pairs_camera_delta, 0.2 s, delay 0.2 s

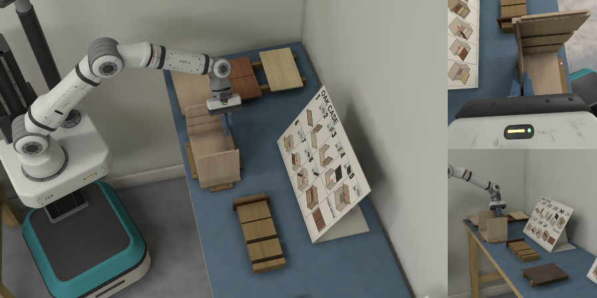R 17 -59 1961, 16 93 33, -97 20 -10, 4. Base. Camera 1680, -4 -59 -81

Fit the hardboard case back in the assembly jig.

position x=+1 y=+1 z=+1 rotation rx=-0.1 ry=+0.0 rz=+0.1 grip=+24 | base forward=+0 left=+0 turn_left=+0.0
